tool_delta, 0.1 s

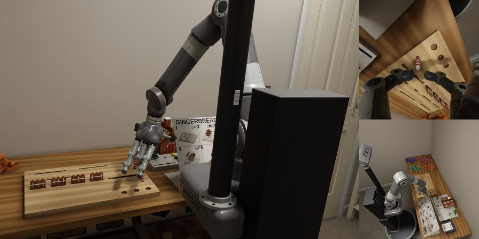R -107 498 1122, -18 98 0, -23 -4 -97, 22, tips 0 -24 158, 30 125 157, 0 21 160, -30 116 165. Base. Camera 594, 2 26 96, 100 -7 0

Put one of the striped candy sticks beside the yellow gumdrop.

R501500509500500500499t500500500i500500500m500500500r500505495 B500500500
